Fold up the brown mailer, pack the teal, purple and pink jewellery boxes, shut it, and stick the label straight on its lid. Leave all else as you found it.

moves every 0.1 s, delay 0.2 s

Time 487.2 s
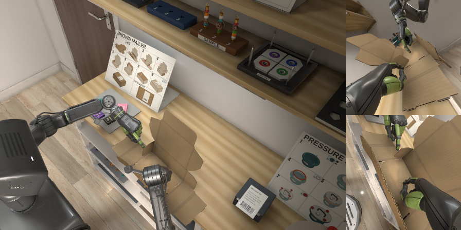C548 R485761382494598481525520595000t533578595i529610621m505541564r490538559l478537554e499744303 L458762445525595481427531561000t533422595i529390621m505460564r490462559l478462555e373723433

L527496510502511502500
Ri501507497 L522496505502509502500
L516496494
L508497484
L498497480
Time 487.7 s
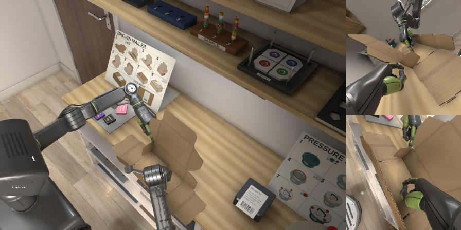C548 R486761382494598481525520595000t533578595i529612620m505541564r490538559l478537554e499744303 L473758451517596478441528576000t533422595i529391621m505460564r490462559l478462555e400713432

Ri503501499 L491497482i500497499e474510505
Ri503500500 L493499487e483505504
Ri504497501 L496500496500499500500e491503501
Ri504495502 L491503509500493500500i501493498
Ri504494503 L481506516500488499500i501494498
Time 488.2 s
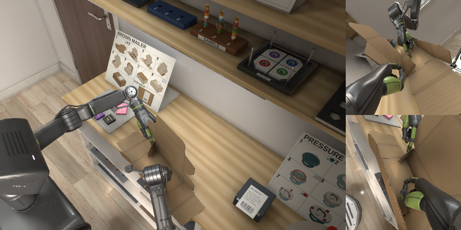C548 R486762382494598481526520595000t533578595i528617618m505541564r490538559l478537554e499744303 L471758444517596478441528576000t533422595i528395622m505460564r490462559l478462555e391717434

Ri503493503 L466508509500485496500
Ri503493503 L455508497500485495500i500500501
Ri503494502 L449507489500488495500
Ri503494503 L451507485501492496500i499502501e432501489
L451508484501494497500e436493487
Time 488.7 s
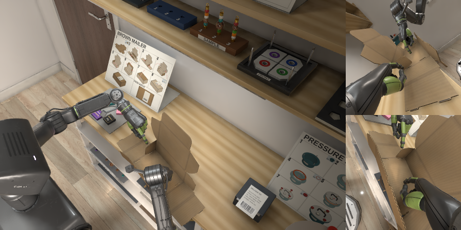C548 R486762382494598481526520595000t533578595i529616619m505541564r490538559l478537554e499744303 L456761446526595484427531561000t533422595i529388621m505460564r490462559l478462555e361724432

Ri503492503 L452508483501494497500e439488485
Ri503489504 L453508479501494497500e442482483
Ri503488504 L457507475502495497500e448474483
Ri503489504 L461505469502496498500e454466485
Ri503488504 L473504465502497498500
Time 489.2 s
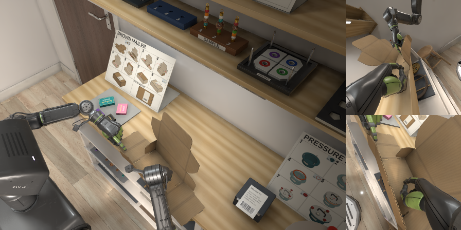C548 R486762383494598481526520594000t533578595i529615619m505541564r490538559l478537554e499744303 L428766435534593491422534552000t533422595i528390622m505460564r490462559l478462555e328715424

Ri503487505 L496503467501498499500
L516502476
Ri503485505 L522500492
L521498508
Ri503485505 L522497517499502501500
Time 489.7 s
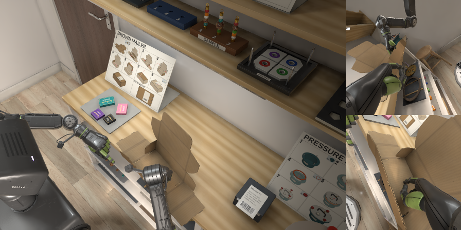C548 R486762383494598481526520594000t533578595i529614620m505541564r490538559l478537554e499744304 L427768422536593494421534550000t533422595i528390622m505460564r490462559l478462555e322711421

Ri502484505 L525496519498504502500
Ri502483505 L529496516498505502500
L533497511498507502500
Ri502482505 L536497503497510503500
Ri502482505 L536497495497511505500
